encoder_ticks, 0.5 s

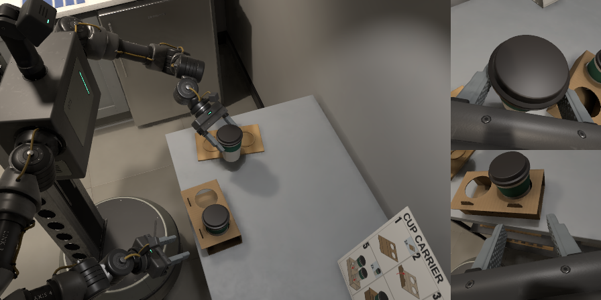R joints 73 98 -105 135 -10 -8 -109, 402 -375 928, 65 49 -58, 60 -80 0, 55. L joints 53 16 -50 114 -64 -53 -85, 563 -33 969, 62 -58 -53, -69 -73 0, 76. Torso joints 708. Camera 594 -930 2081, -3 61 -79, 100 -3 -7
2883,3167,856,3588,1933,1957,811,55,2647,2230,1478,3349,1324,1442,1086,76,708

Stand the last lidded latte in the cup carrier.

2883,3167,855,3588,1933,1958,811,55,2686,2095,1409,3330,1274,1414,1146,72,708
